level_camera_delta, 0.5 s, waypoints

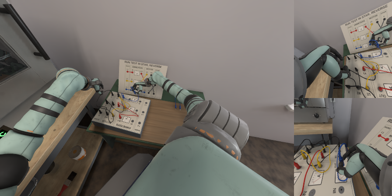R -66 534 509, -43 73 -53, -77 1 64, 2, tips 15 28 90, 15 47 91, 6 37 53. L -231 410 400, 30 95 7, 25 0 -97, 11, tips 14 -22 90, 14 -57 92, 6 -36 62. Base. Head -46 46. Camera 698, 4 75 66, 100 -5 0

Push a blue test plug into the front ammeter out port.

R454545505482500516498t501510495i502490495m500501499 L500500500500500500499t500500500i500500500m500500500 B500500500 E500500
